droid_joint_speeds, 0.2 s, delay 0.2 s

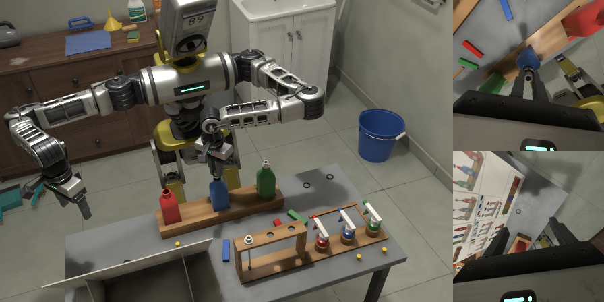R joints 91 82 -76 108 -85 104 -104, 370 -410 279, 0 0 -100, -76 -65 -1, 84. L joints 93 18 -92 120 93 -87 52, 297 10 205, -1 0 -100, -76 -65 1, 16. Torso joints 417. Base. Camera 1184 -170 1101, -72 18 -67, 29 95 -6

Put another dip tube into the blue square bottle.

[0.00, 0.00, 0.00, 0.00, 0.00, 0.00, 0.00, 0.24, -0.03, 0.00, -0.03, 0.01, -0.04, 0.02, 0.01, 0.87, 0.000, 0.000, 0.000, 0.00]
